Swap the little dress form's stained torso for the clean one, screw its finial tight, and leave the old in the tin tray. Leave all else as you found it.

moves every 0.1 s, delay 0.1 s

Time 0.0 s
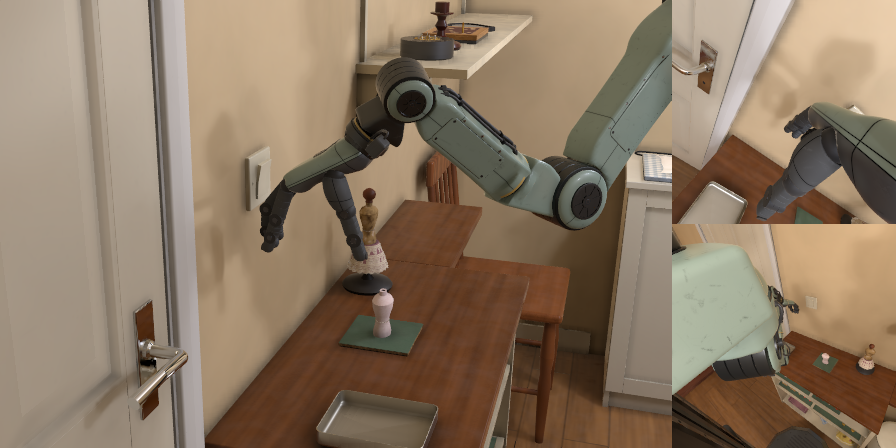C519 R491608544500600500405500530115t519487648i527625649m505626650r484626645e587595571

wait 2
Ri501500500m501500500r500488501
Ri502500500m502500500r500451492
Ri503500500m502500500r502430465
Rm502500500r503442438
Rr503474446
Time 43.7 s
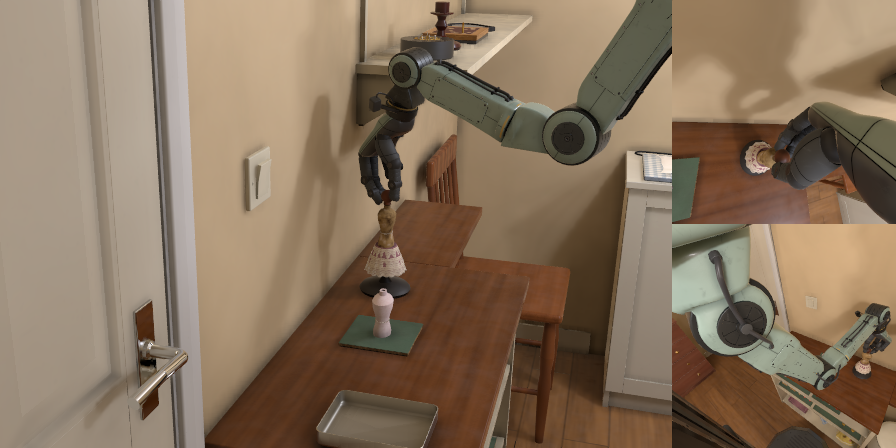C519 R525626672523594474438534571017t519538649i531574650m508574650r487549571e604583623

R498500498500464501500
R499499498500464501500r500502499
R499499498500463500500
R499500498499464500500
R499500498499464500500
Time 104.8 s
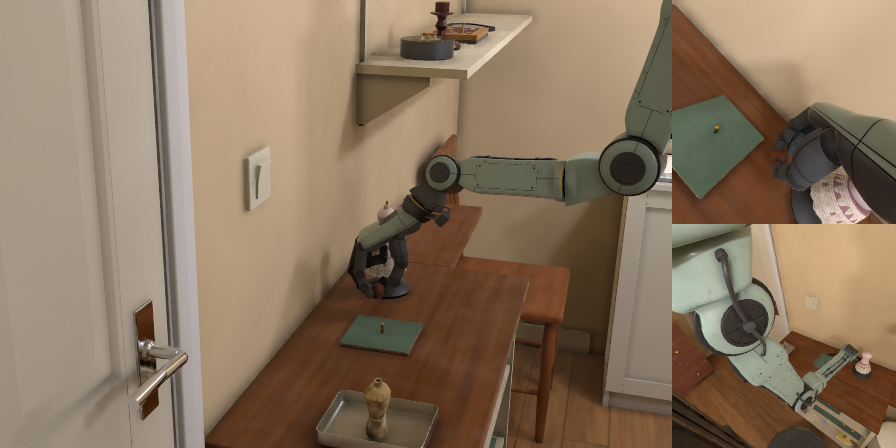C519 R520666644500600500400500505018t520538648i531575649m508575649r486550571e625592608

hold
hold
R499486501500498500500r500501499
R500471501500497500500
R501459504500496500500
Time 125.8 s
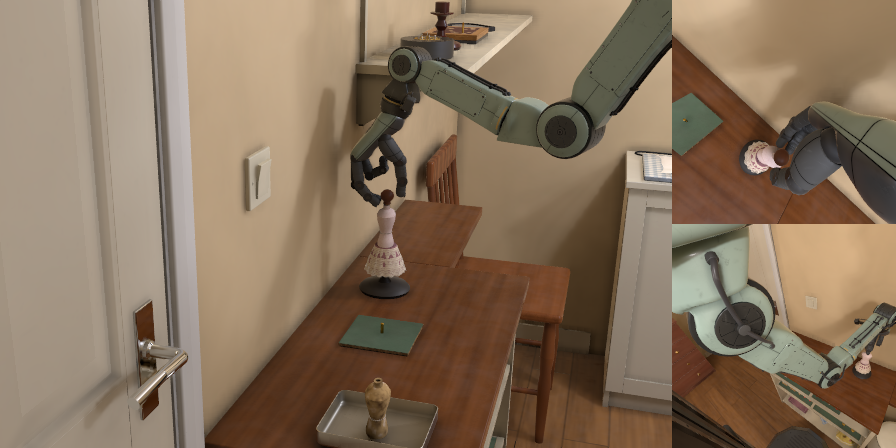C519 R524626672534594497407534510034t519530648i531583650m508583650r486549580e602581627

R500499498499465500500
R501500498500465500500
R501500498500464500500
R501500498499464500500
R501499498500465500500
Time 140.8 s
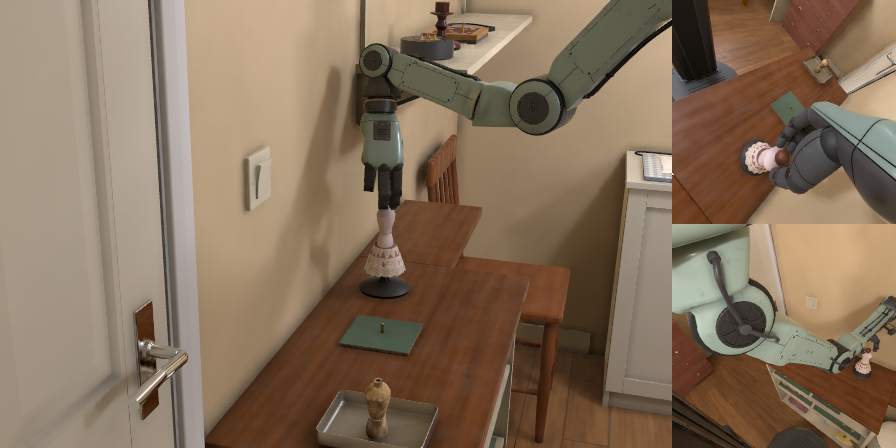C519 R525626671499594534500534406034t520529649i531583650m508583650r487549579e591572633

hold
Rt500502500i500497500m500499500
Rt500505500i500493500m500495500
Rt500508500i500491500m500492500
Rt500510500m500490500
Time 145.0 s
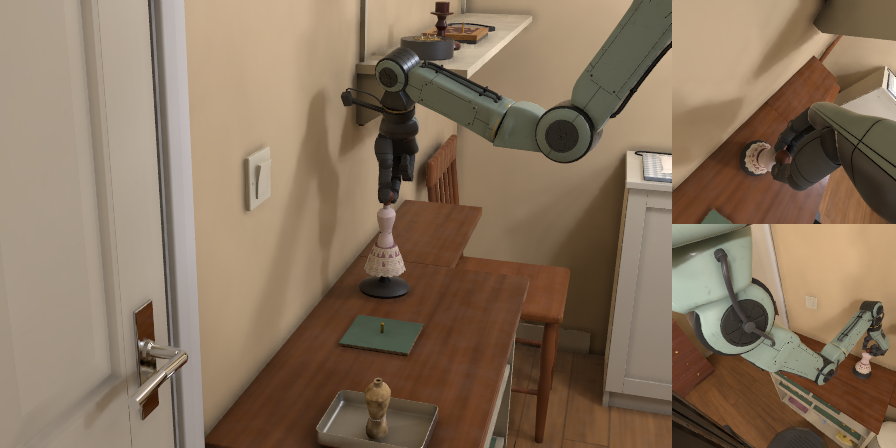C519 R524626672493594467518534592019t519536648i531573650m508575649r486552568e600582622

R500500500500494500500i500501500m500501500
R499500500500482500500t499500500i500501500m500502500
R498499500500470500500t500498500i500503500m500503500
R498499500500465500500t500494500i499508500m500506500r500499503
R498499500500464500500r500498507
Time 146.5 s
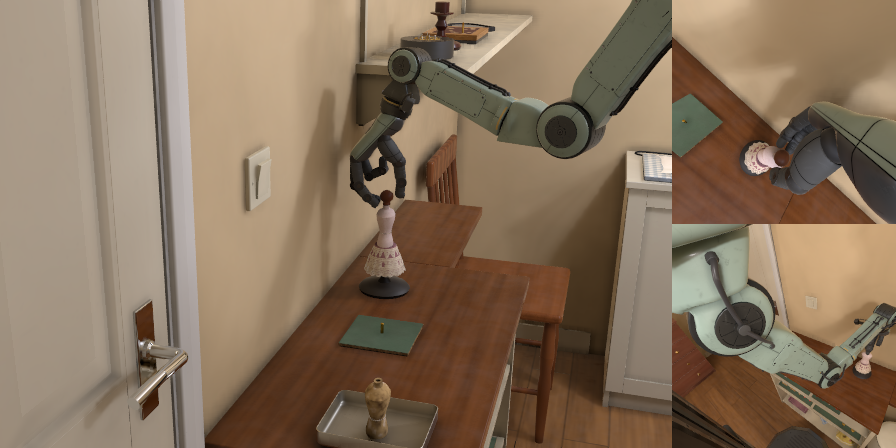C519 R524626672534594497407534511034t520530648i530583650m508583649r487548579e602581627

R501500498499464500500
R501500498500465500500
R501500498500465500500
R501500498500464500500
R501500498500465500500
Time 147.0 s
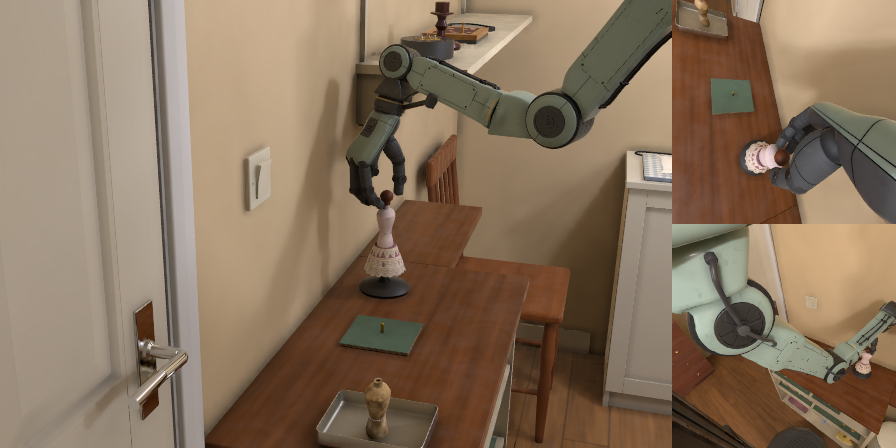C519 R524626671529594519421534449034t520530648i530583650m508583649r487548579e598577631

R502500498500465499500
R502499499500465499500
R502500499499464500500
R502500500499464500500
R502500500500467500500
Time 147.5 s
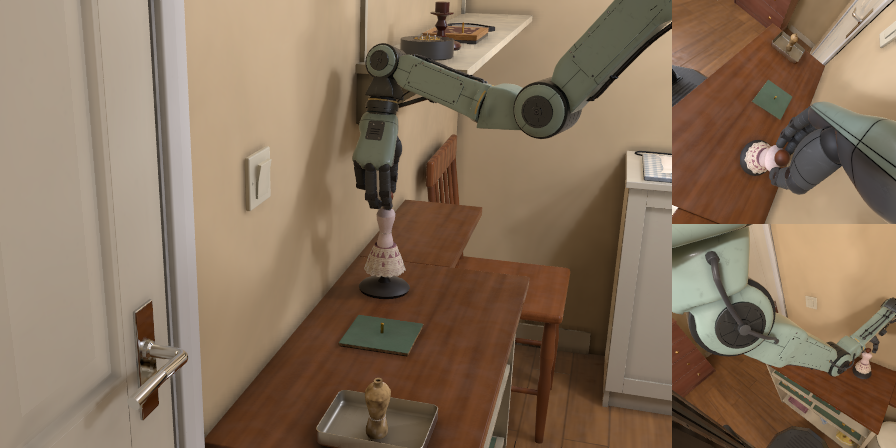C519 R524626671510594533472534410034t520530648i530583650m508583649r487548579e592573633

R501500500500480499500
hold
hold
hold
Rt500503501i500496500m500497501
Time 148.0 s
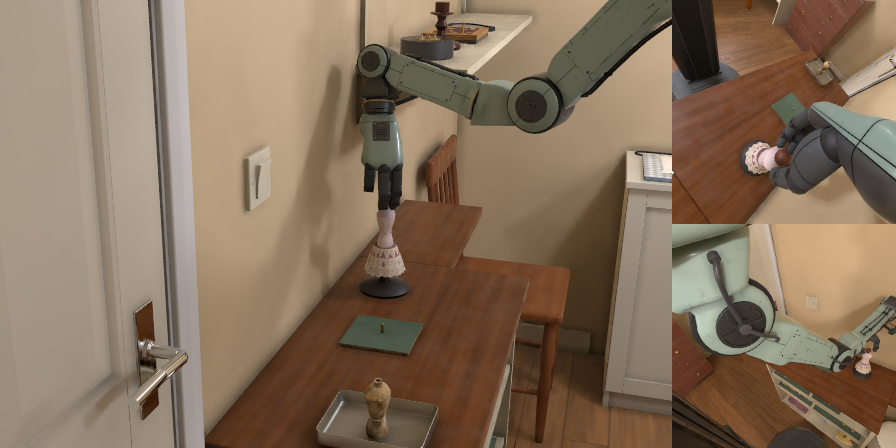C519 R524626671500594534501534406034t520530648i530583650m508583649r487548579e590571634

Rt500506501i500492500m500494501
Rt500509500i500490500m500491500
Rt500506500i500494500m500494500
Ri500499500m500494500
Rt500506498i500497498m500498498
R500500500t501511496i499494498m500496497r500501497
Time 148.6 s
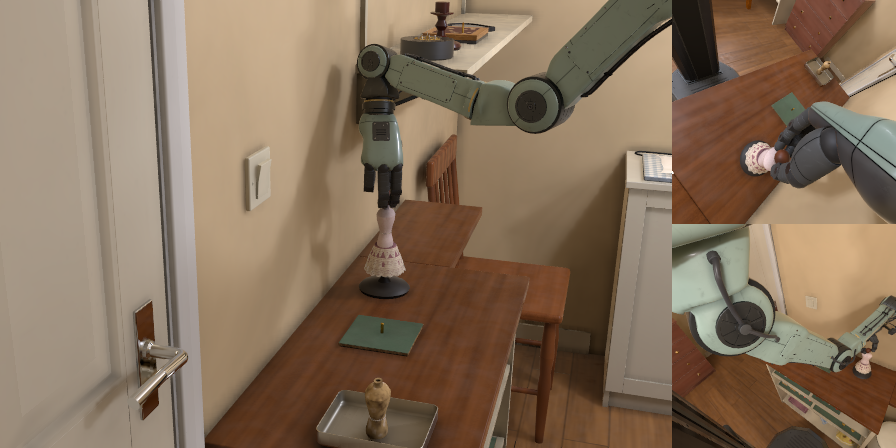C519 R524626671500594534501534406020t520536650i531575651m508575651r487548579e590571634

Rt501513496i499493498m499495497r500500496
R499500500500508501500
R498500499501523501500i499493498r500500497
R498500500500533500500t501512497m500495498r500500497
R497500500500536500500t501513496r500500497
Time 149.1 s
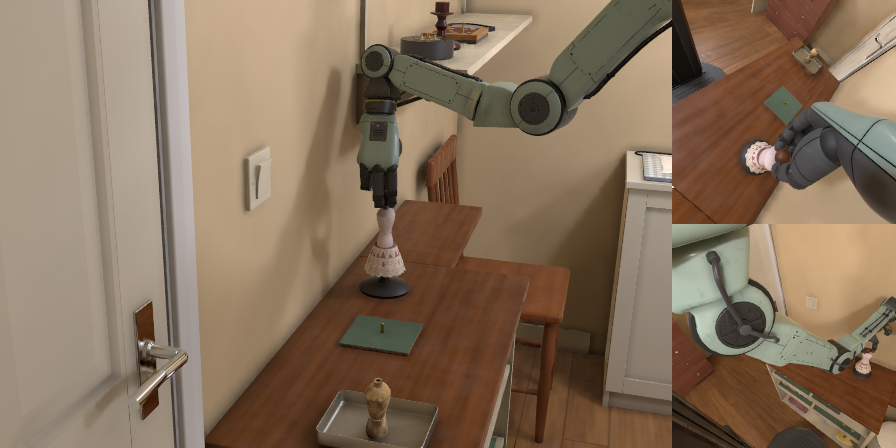C519 R524626671508594534479535409018t519537649i531574650m508574649r487549574e591572634

R497500501500536500500t502514496i499493498m500494498r500501497
R498500501500536501500r500501497
R498500501500536501500r500501497
R498500501500536500500
R498500502500536500500m500495498r500501498
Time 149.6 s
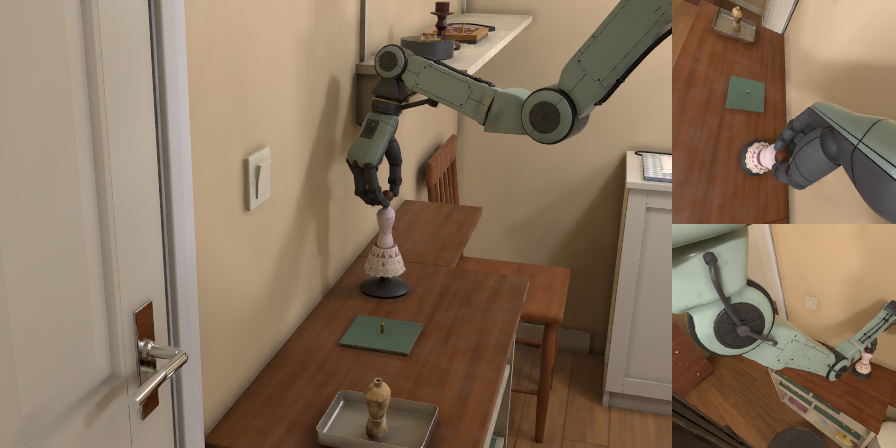C519 R524626671528594520425534443017t520537648i531574650m508574650r487550569e596576632

R499500502501535501500
R499500502501536501500
R499500502500536500500r500501499
R499500502500536500500
R499500502501536500500
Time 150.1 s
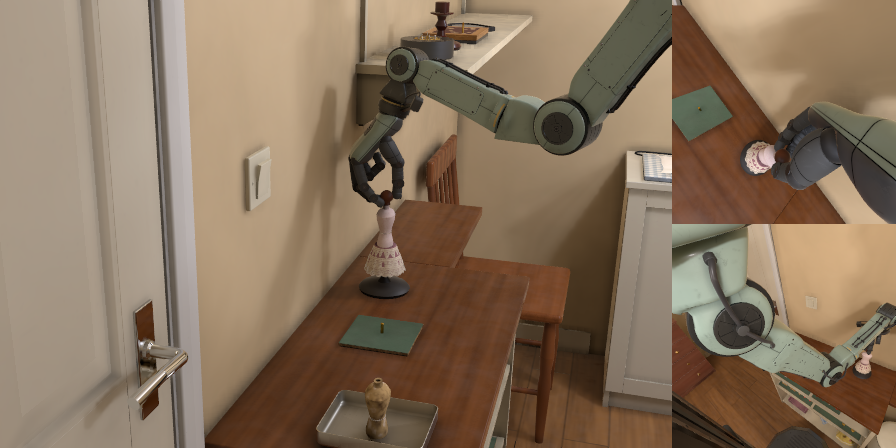C519 R524626672534594498406534504017t520537648i531574650m508574650r486551568e601580628

R500500502501536500500
R500500502500535500500
R501500502500535500500
R501500502501536500500
R501500502501536500500
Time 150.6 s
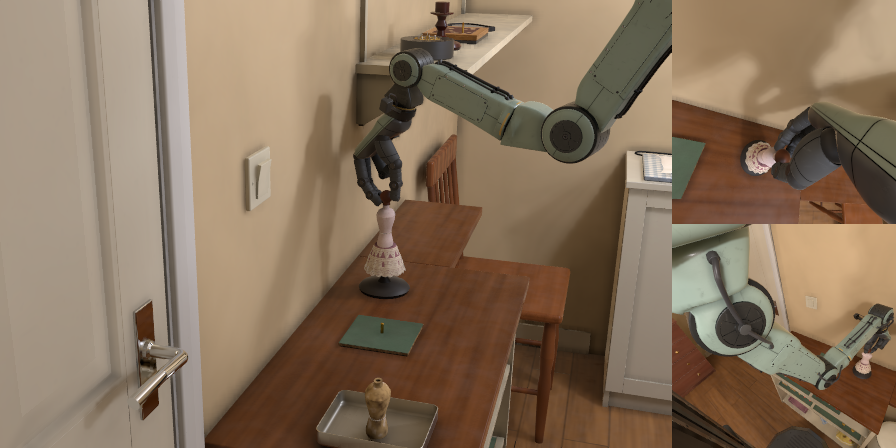C519 R524626672525594477430534563017t520537648i531574650m508574649r486551567e604583624

R501500502500536500500
R502500501500536499500
R502500501500536499500
R502500501500536499500
R502500501500536499500
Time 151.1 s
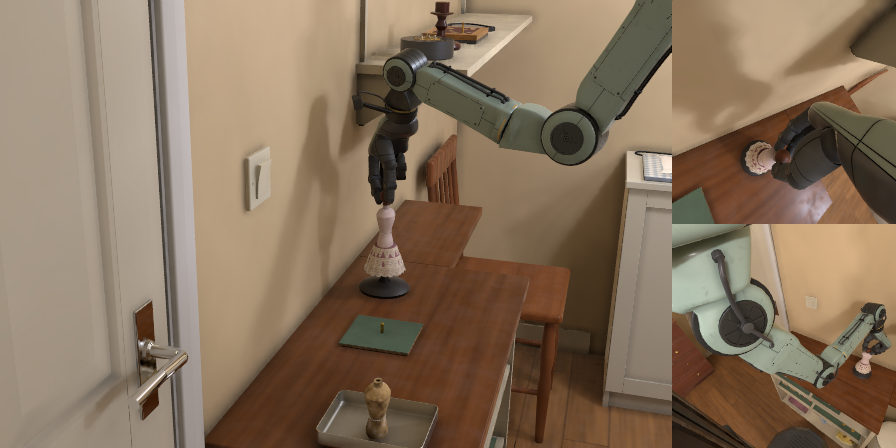C519 R524627672504594466487534593017t520537648i531574650m508574649r486551567e603583622

R502500501500528499500
R501499501500513499500
hold
hold
Rt501510497i499494498m500496498
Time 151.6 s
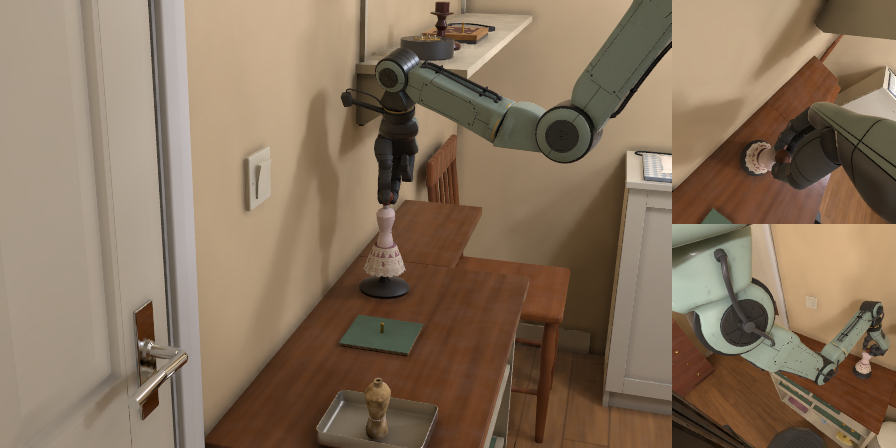C519 R524626672494594466517534592017t519537648i531574650m508574650r486551567e600582622

R500500500500499500500t500503499i499498499m500499499
R500500500500498500500t500499500i500501500m500501500
R500499501500494500500
R499499501500482500500i500501500m500501500
R498499500500470500500t500500499i500501500m500501500
R499500500500465500500t500498500i500503500m500503500
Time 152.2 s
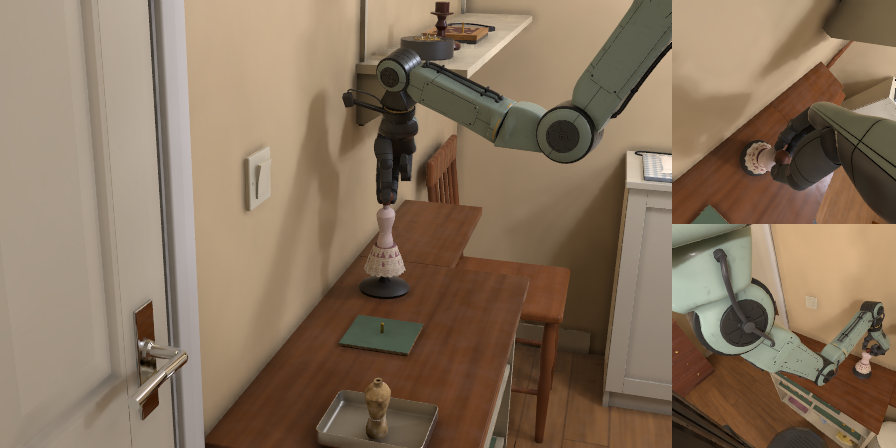C519 R524626672498594466504534594021t520535649i531575650m508576650r486551567e601582622

R499500500500465500500t500494500i500507500m500507500r500499503
R498500499500465500500t500493500m500506500r500497507
R498500499500464501500t500496500r500498509
R498500499500464501500t500499500
R498500498500465500500t500501500r500500505
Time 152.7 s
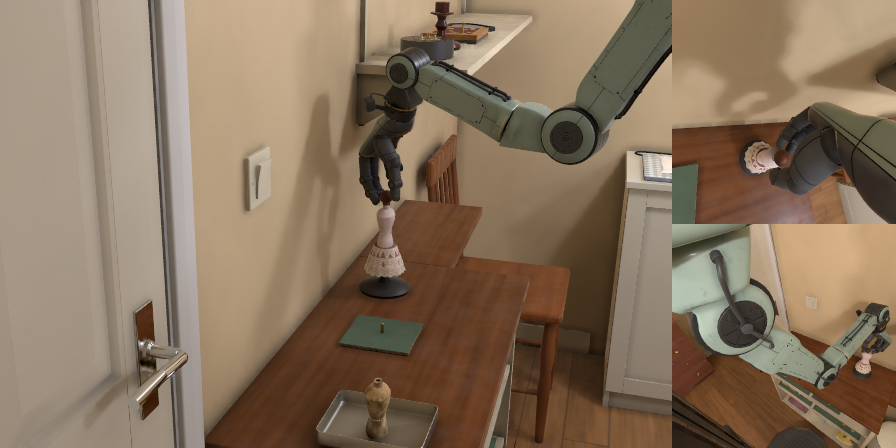C519 R524626672521594473445534576035t520528648i531582650m508583650r487549574e604583623

R499500498500465500500
R499500498499465500500r500500502
R499500498499465500500r500500501
R500500498500464501500
R500500498500464501500
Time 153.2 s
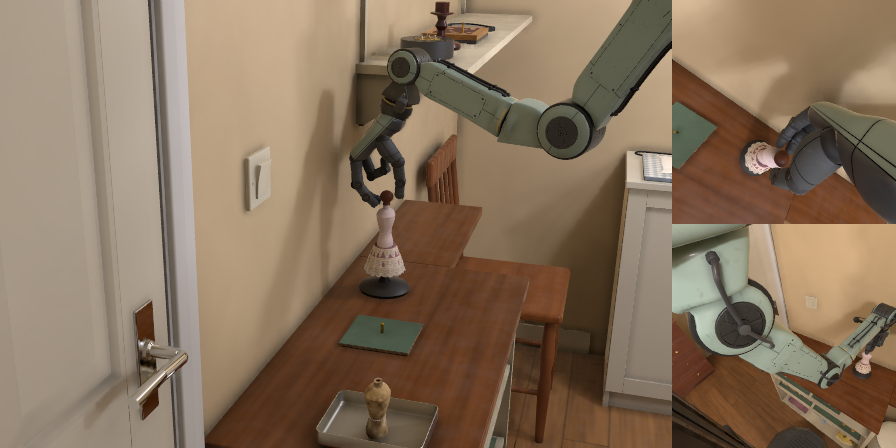C519 R524626672534594491409535524034t520529648i531583650m508583650r487549579e602581627

R500499498500465500500
R501499498500465499500
R501500498499465500500
R501500498499464500500
R501500498500464500500
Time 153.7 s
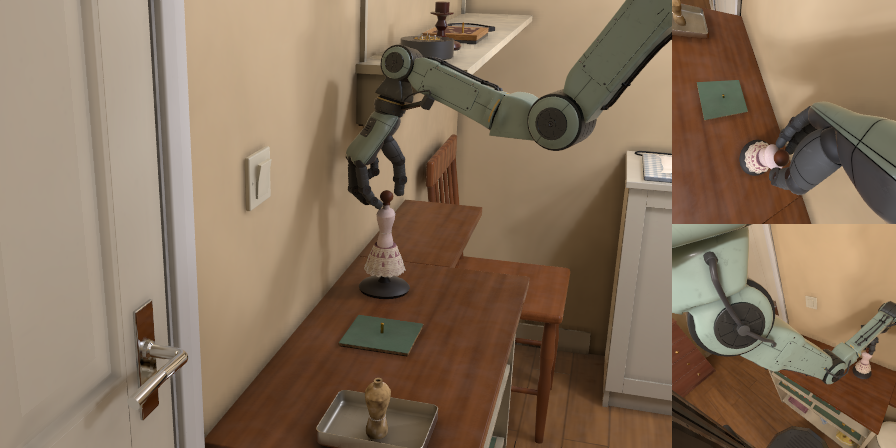C519 R524626671531594515415534461034t520529648i531583650m508583650r487549579e598578631

R501499498500465500500
R502500498500465500500
R502500499500464500500
R502500499500465499500
R502500500500465499500
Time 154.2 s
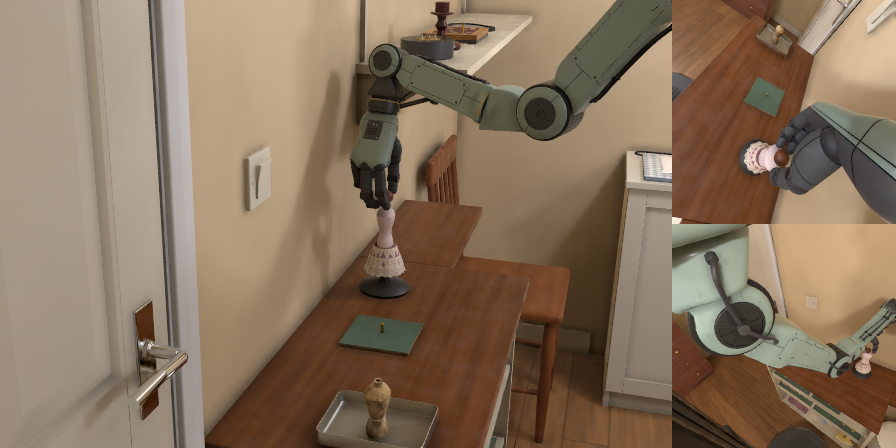C519 R524626671514594531460534415034t520529648i531583650m508583650r487549579e594574633

R502500500500467499500
R501500499500480499500
R500499500500494500500
hold
hold
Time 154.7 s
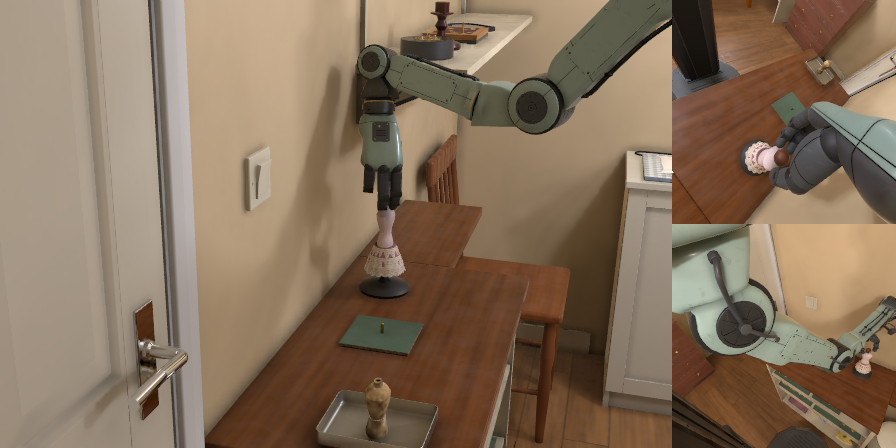C519 R524626671499594535501535406034t520529648i531583650m508583650r487549579e590572633

Rt500501500i500498500m500499500
Rt500505500i500495500m500495500
Rt500508500i500492500m500492500
Rt500510500i500493500m500490500
Rt500504500i500495500m500495500
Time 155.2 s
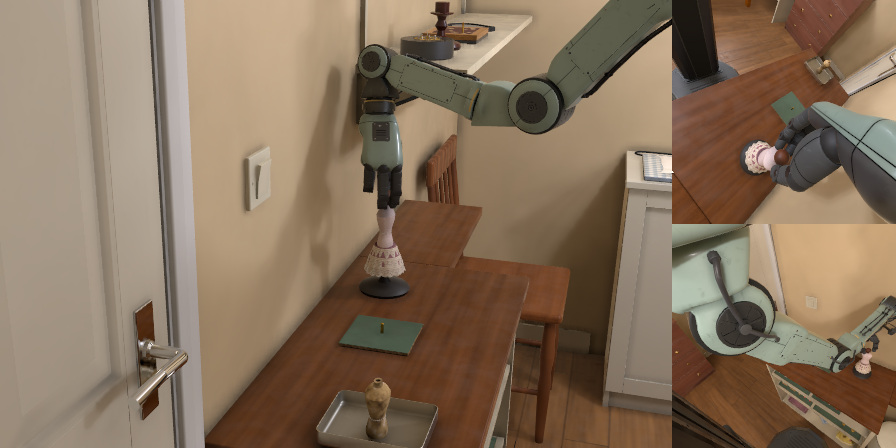C519 R524626671500594534501534406022t520535649i531576650m508577650r487549579e590572633

Rt500499500i499499500m500500499
Rt500505498i499497499m500498498r500500499
Rt501511497i499495498m500495498r500500496
R500500500500502500500t501514496i499493498m500494498
R499500500500515500500t501508498i499496499m500496499r500500496
R498500500500529500500r500500497
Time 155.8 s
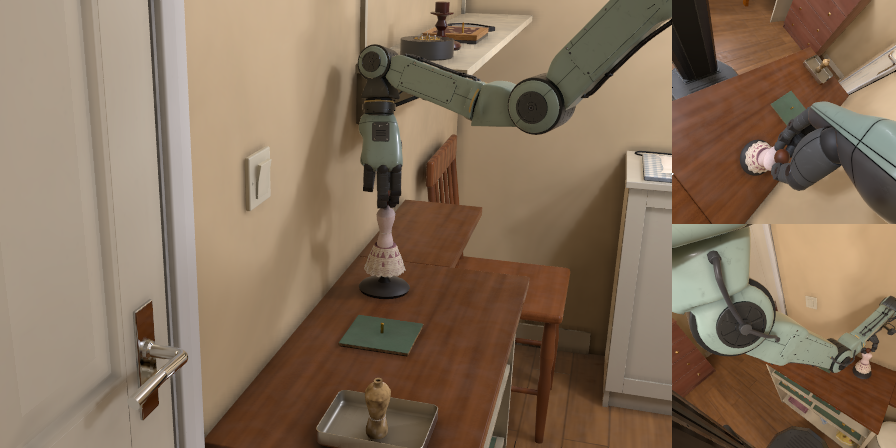C519 R524626671501594534496535406018t520537648i531574650m508575649r487549576e590572633

R498500500500535500500t501508498i499495499r500500497
R498500501500536500500t501510497i499494498m500495498r500501497
R498500501500536501500t501511497r500501497
R498500501500536501500t501512497i499494498m500494498r500501497
R498500502500536501500r500501497
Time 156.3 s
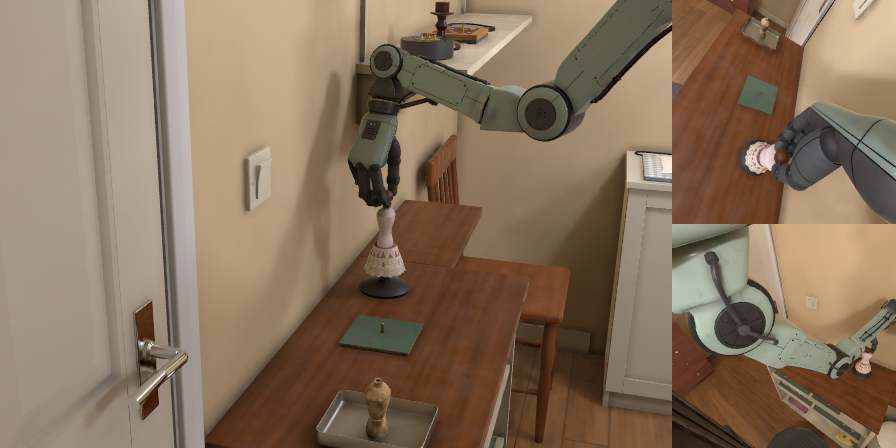C519 R524626671523594526439534429018t519537648i531574650m508574649r487550571e594575633

R498500502500536500500
R499500502500535500500
R499500502500535500500r500501499
R499500502501536501500
R499500502501536501500
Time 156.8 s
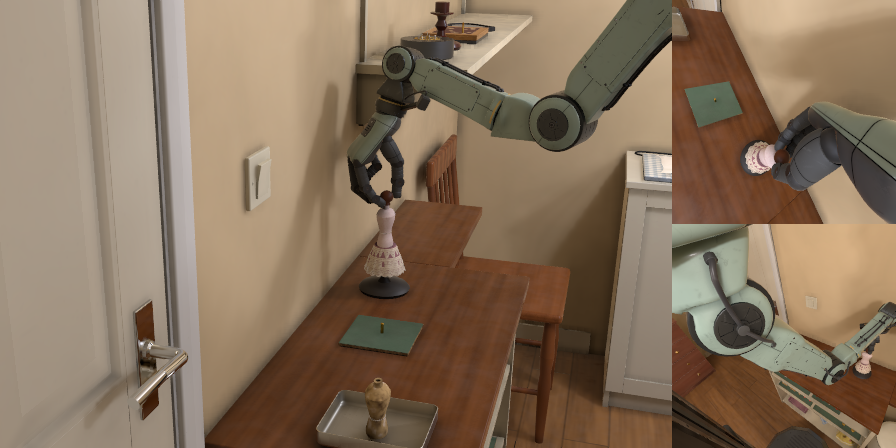C519 R524626672534594505408535484018t519537648i531574650m508574650r486551568e599579630

R500500502500536500500
R500500502500536500500
R500500502501536500500
R501500502501536500500
R501500502500536500500
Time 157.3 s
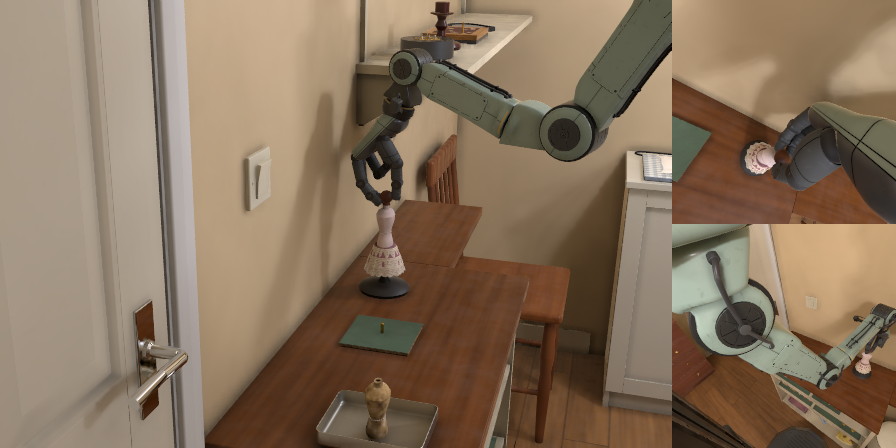C519 R524626672529594483419534548018t519537648i531574650m508574650r486551568e603582625

R501500502500535500500
R501501502500535500500
R502501502500536500500
R502501501500536499500
R502501501500536499500t503512497m499495498
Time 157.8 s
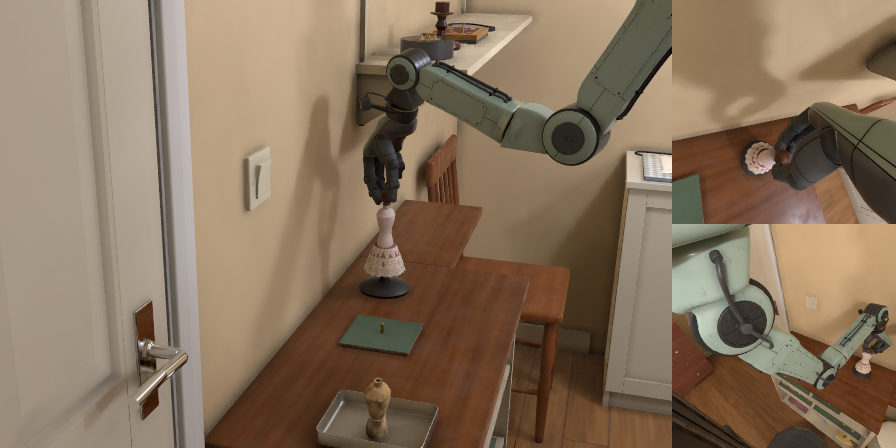C519 R524627672511594467468534588018t519537648i531574650m508574650r486551568e604583623

R502501501500536499500
R502501500500534499500
R501501500500521499500
hold
hold
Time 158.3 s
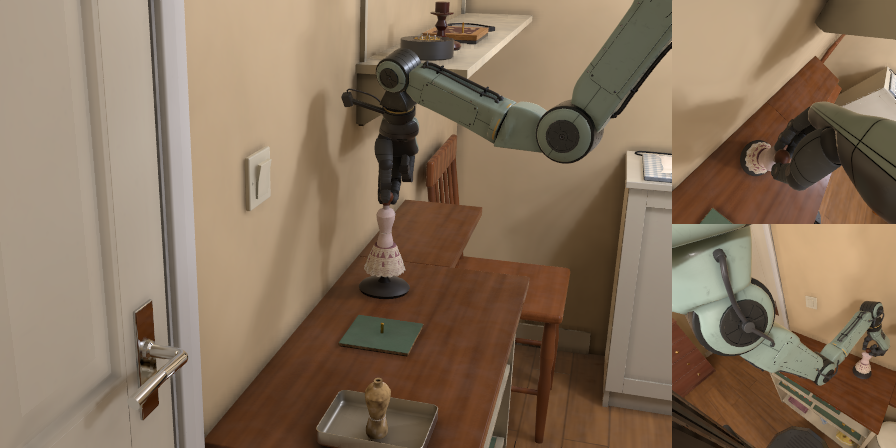C519 R524627672493594466517534592018t519537648i531574650m508574649r486551568e601582622

Rt502509498i499496499m500497499
Rt501503499i500499499m500499499
R500501500500497500500t500499500i500501500m500501500
R500501500500494500500
R499500500500483500500i500501500m500501500
R498499500500470500500t500499500i500501500m500501500
